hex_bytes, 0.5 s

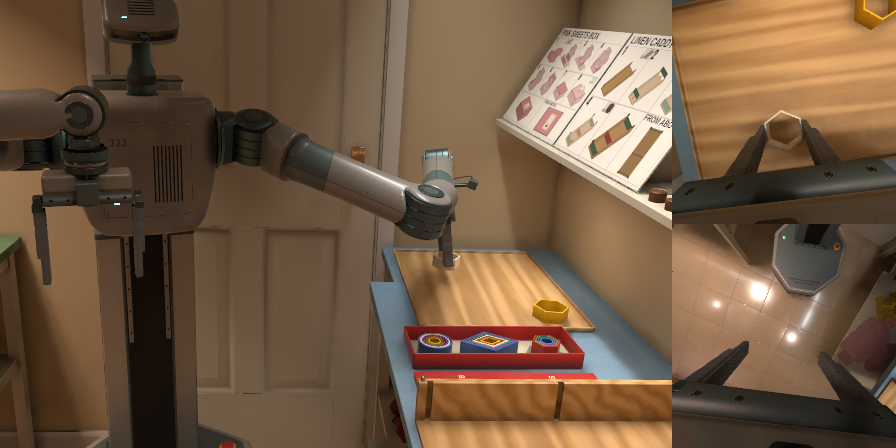R -375 420 1044, 0 100 0, 95 0 32, 128. L 316 622 1733, 17 99 1, 2 1 -100, 62. Base. Camera 694, 1 30 95, 100 -4 0

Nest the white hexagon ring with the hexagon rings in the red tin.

800800800800800800000A15DA085880780E7D7939800800800
